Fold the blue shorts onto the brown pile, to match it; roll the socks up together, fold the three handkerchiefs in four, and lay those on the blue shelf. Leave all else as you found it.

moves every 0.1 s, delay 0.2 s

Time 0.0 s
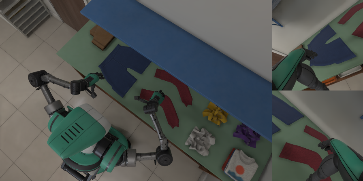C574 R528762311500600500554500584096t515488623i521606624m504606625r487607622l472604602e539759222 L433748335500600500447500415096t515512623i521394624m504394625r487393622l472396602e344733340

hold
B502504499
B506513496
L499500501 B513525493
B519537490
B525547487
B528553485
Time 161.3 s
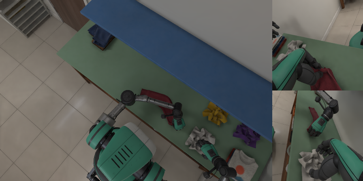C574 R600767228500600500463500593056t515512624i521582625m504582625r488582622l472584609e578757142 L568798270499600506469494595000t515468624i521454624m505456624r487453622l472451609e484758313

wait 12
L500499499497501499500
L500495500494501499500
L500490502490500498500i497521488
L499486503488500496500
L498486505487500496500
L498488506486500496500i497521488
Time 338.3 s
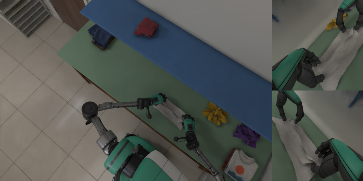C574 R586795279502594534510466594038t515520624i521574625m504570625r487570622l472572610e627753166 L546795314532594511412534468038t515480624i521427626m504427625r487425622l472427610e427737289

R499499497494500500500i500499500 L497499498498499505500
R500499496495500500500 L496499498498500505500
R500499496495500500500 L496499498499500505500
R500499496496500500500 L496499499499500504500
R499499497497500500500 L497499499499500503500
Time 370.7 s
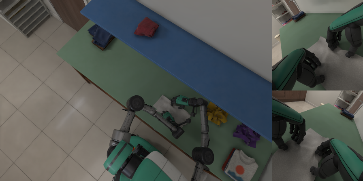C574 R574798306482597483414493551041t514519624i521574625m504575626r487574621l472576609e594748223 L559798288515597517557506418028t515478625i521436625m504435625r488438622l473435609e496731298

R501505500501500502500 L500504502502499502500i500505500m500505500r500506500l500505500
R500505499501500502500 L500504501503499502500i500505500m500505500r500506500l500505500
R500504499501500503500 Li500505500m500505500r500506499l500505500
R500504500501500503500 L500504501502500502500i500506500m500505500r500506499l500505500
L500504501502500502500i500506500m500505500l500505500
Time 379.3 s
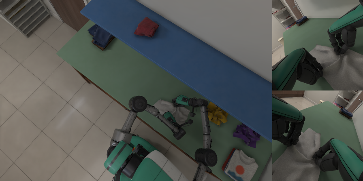C574 R575795307486598486415496553000t512546622i523554627m504563623r487553622l473555609e599748220 L559794289511597523557512419000t516466624i521453625m504455624r488453621l472451609e500725297

R506498507 L504495508
R506498507m500499500 L504496508
R505499506500500499500 L504498507
R503499504 L503499506
R502499503
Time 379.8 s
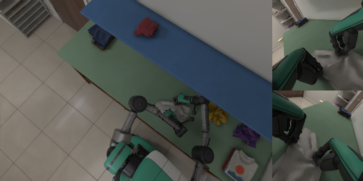C574 R577794310486598486415496553000t512546622i523554627m504565624r487552622l473555609e593744225 L561791292511597522557512419000t516466624i521453625m504455624r488453621l472451609e499721296

hold
hold
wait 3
L499499500
hold
hold
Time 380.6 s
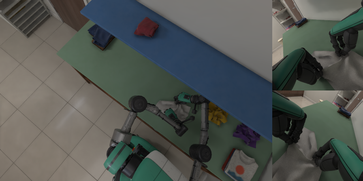C574 R578794311487598486415496553000t512546622i523554627m504565624r487552622l473555609e589742227 L561791294511597523557512419000t516466624i521453625m504455624r488453621l472451609e499721296

hold
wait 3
R499494499e507496497 L499495499500501500500
R499487499500501501500e512494494 L498490499499502500500
R499479498499503501500t505515494i497482493 L497483499498503499500
R499474497499504501500t506519491i497480492m500498499 L496479499497503498500
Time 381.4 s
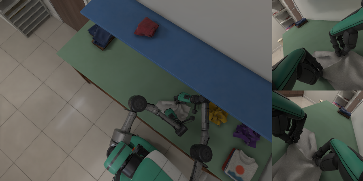C574 R578793311487598486415496553000t512546622i523554627m504565624r487552622l473555609e590742227 L561790293511597522556512418000t516466624i521453625m504455624r488453621l472451609e499720296

R498472497499504501500t506523488i495478490m500496499 L496477499497503498500e486481501
R498473497500505502500t507528485i494476489m500495498l500499500 L496479499497504499500e488475498
R498475496500506502500t510531483i497473487m500494498 L496479499497506499500e485478499
R499477495499509501500t510534480i496471486m501494498 L495480499498508499500e482485501
R498480495499511500500m501493498r500499500 L495481499498511499500
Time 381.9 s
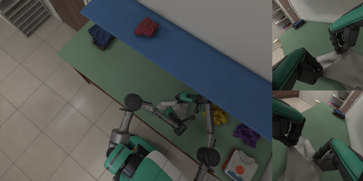C574 R577780309484598486420495560000t511547622i523553626m504563624r487552622l473554609e598738222 L559780293515597517551507414000t516466624i521452625m504455624r488453621l472451609e493712297

R498479495499512499500t510532480l500499500 L495481500499512500500
R499481493499512500500m500492497 L494483500499513500500
R500481493499512500500 L495482500499513500500
R500481492499513500500e517488483 L495482500499513500500
R500482492499513499500i496475487r501499500 L494483501499512500500
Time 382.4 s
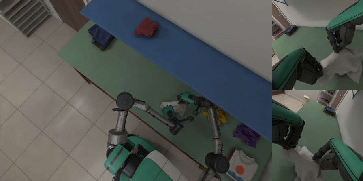C574 R576769306481597488433496574000t509550621i522550626m504564624r487552622l473553609e608735215 L557770293519598511533504406000t516465624i521452625m504455624r488453621l472451609e482707298

R501483491499513499500 L493484500499512499500
R501484490499513499500 L493484500499513499500
R501485489499513500500 L493485501499513500500
R501487489499512500500 L493486502499513500500
R501488490499511499500 L494487501499512500500
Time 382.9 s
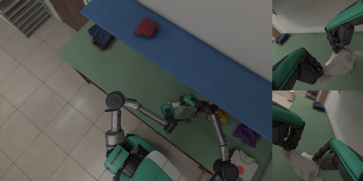C574 R575761302480597490452498588000t508551620i522548625m504564624r488552622l473553609e616730207 L554762293521598505512502401000t516465623i521452625m504455624r488453621l472451609e470705298

R502490491499510499500r500499499 L494489502499510499500
R502493493500508499500 L495492502499507500500
R502496495500505499500 L496495501499505500500
L498497500500503500500
R502500499499501500500t512529482
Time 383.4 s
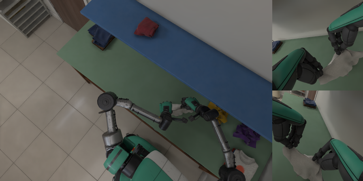C574 R575756297479597493468499595000t508551620i522548625m504564624r488552622l473553609e620726200 L552756294522598499494500400000t517464623i521451625m504455624r488453621l472451609e459706298

hold
hold
hold
hold
hold
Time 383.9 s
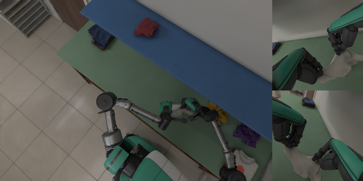C574 R575755297478597493469500595000t508552620i522548625m504564624r488552622l473553609e621725199 L552756293523597499492501400000t517464623i522451625m504455624r488453621l472451609e458706298

hold
hold
hold
hold
hold
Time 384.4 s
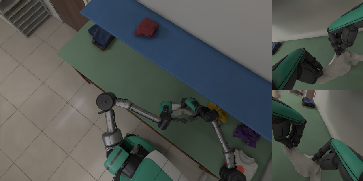C574 R575755296478597493469500595000t508552620i522548625m504564624r488552622l473553609e621725199 L552756293523597499492501400000t517464623i522451625m504455624r488453621l472451609e458706298

hold
hold
hold
hold
hold
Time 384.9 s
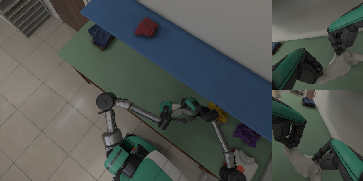C574 R575755296478597493469500595000t508552620i522548625m504564624r488552622l473553609e621725199 L552756293523597499492501400000t517464623i522451625m504455624r487453621l472451609e458706298

hold
hold
hold
hold
hold
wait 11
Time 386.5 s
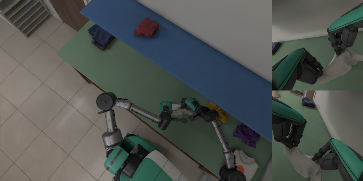C574 R575755296478597493469500595000t508552620i522547625m504564624r488552622l473553609e621725199 L552755293523597499492501400000t517464623i522451625m504455624r488453621l472451609e458706298

hold
hold
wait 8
R500500500
hold
hold
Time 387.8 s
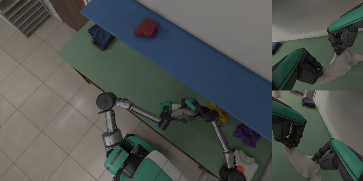C574 R575755296478597493469500595000t508552620i522547625m504564624r488552622l473553609e621725199 L552755293523597499492501400000t517464623i522451625m504455624r488453621l472451609e458706298

R502500500500500500500
hold
Rt511525485i497481490m500492497r500501500l499501500
R503500501t509505497i499499499m500499499r499509501l499508501
R504500501t506478504i500517501m500506500r500514500l499518501
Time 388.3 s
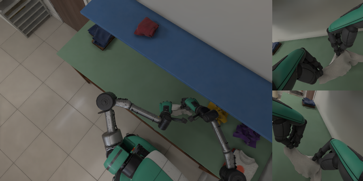C574 R574755296477597493469500595000t508552620i522547625m504565624r488552622l473553609e621725199 L552756293523597499492501400000t517464623i522451625m504455624r488453621l472451609e458706298

Rt507467505i500524501m500509501r500517500l500519500
Rt508465504i499524499m500509501r501511499l501510500
Rt503482501i499514499m500505501r500509499l501508499
Rt501495500i500505500m500501500
Rt500501500
